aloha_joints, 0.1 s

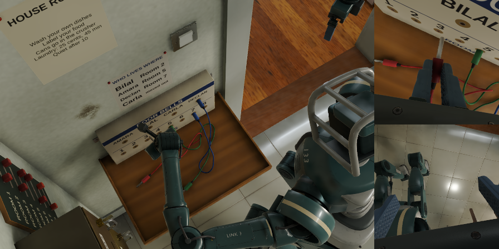R joints 22 139 13 107 -32 106 -159, 247 -335 436, 0 0 -100, 0 -100 0, 110. L joints 100 49 -98 98 -98 68 39, 563 218 159, 41 -10 -91, -22 -97 1, 13. Torso joints 302. Base. Camera 108 535 1536, 28 -29 -92, -82 -57 -7
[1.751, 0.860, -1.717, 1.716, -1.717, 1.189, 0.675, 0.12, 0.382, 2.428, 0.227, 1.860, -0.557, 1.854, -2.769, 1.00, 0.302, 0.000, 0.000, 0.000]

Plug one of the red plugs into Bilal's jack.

[1.736, 0.840, -1.694, 1.669, -1.656, 1.169, 0.469, 0.00, 0.383, 2.428, 0.227, 1.861, -0.557, 1.854, -2.769, 1.00, 0.302, 0.000, 0.000, 0.000]
